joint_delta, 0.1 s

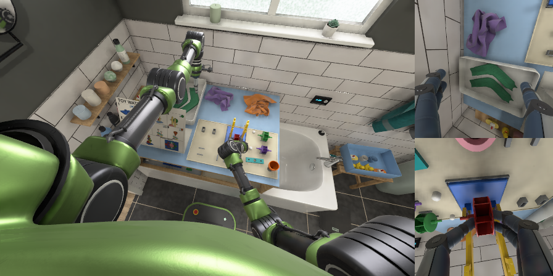R joints -33 -1 93 -50 -83 -42, 549 -64 106, 64 10 -76, -7 99 8, 23, tips 0 -20 144, 12 20 147, -12 20 146. L joints 0 67 22 0 -105 0, 812 221 293, 41 0 -91, -91 0 -41, 126, tips 0 75 145, 12 -74 147, -12 -74 147. Torso joints 821. Base. Camera 99 14 929, 47 10 -88, 21 -98 0

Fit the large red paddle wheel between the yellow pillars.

R501500488501510508485t500530485i500472487m500472487 L500500501500499500500 B500500500
